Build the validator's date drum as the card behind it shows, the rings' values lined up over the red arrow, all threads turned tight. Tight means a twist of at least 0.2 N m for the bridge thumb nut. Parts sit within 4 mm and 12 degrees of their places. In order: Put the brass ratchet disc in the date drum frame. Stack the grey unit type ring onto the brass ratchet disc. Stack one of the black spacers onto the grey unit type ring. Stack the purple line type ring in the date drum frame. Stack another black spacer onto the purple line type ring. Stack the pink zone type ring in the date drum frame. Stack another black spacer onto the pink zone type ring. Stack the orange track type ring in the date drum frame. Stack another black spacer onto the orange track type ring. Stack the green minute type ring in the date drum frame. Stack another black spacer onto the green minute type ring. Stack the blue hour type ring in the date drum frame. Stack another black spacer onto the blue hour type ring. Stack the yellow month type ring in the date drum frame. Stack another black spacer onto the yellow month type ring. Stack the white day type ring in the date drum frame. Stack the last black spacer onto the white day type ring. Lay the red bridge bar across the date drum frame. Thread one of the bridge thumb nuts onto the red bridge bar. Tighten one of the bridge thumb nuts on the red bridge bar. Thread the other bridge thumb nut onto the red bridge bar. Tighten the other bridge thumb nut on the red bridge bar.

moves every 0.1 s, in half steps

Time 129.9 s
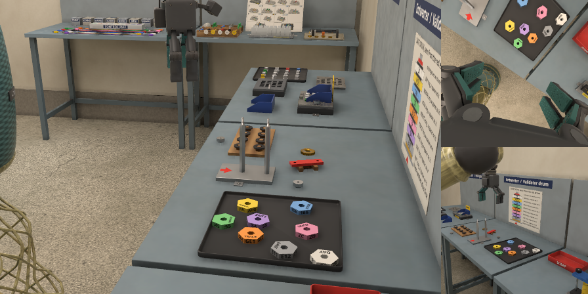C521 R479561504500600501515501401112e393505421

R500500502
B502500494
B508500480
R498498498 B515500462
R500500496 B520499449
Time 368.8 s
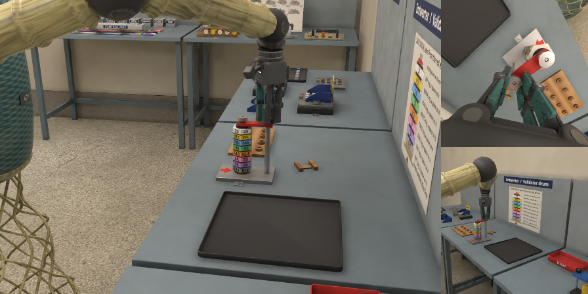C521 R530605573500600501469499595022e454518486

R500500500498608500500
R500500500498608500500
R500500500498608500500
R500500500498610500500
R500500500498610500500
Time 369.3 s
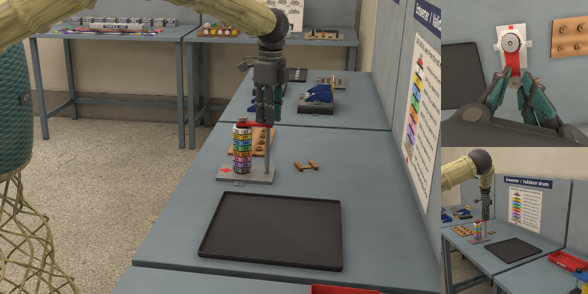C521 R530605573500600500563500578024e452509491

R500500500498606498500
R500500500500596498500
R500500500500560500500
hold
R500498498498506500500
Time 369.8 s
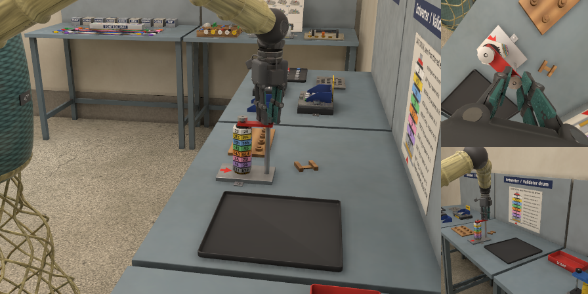C521 R530605573500600500594500534022e450503496

hold
hold
R500500500500540500500
R500500500500572500500
R500500500500554500500
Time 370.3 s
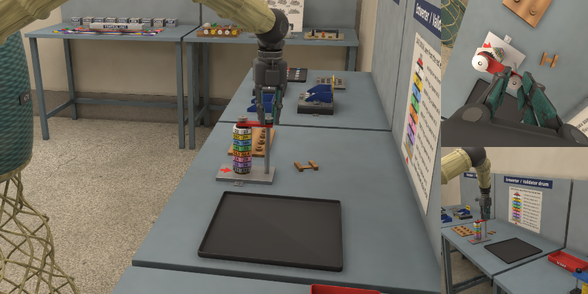C521 R530605573500600500600500504024e449501498

R500498500498524500500
hold
hold
R500498498500504500520
hold
hold
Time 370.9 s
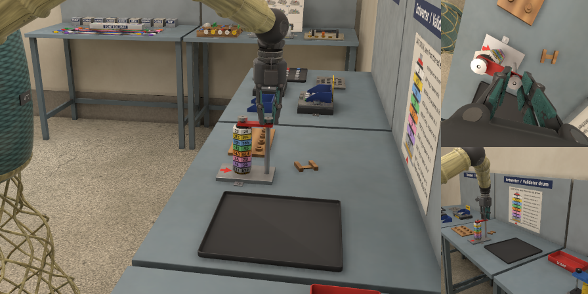C521 R530605573500600500600500500024e448500499

hold
hold
hold
R500498500
hold
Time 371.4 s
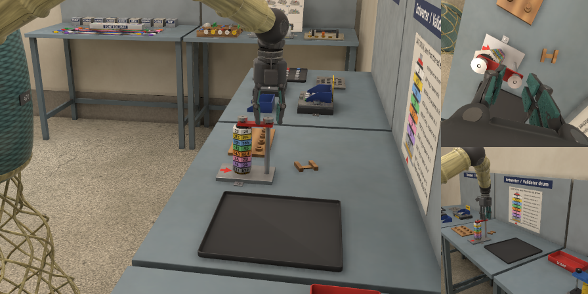C521 R530605573500600500600500499044e448500499

R500500502
R500490500
R498478500
R498460500
R494444502
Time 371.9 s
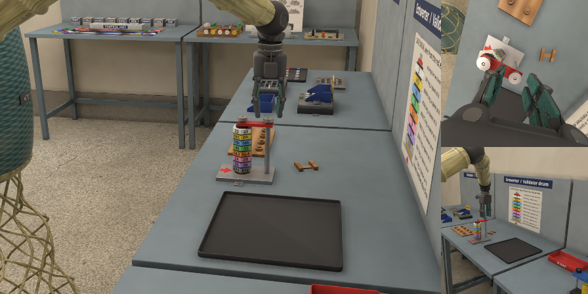C521 R530599573500600500600500498044e447498499

R484434504
R472430507
R460428509
R454428509
R454436509
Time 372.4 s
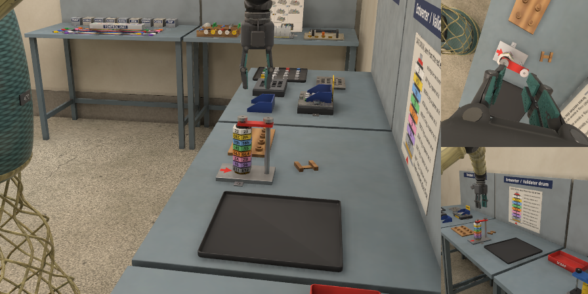C521 R520580575500600500600500499044e439487496

R462446507
R474462507
R484476504
hold
hold
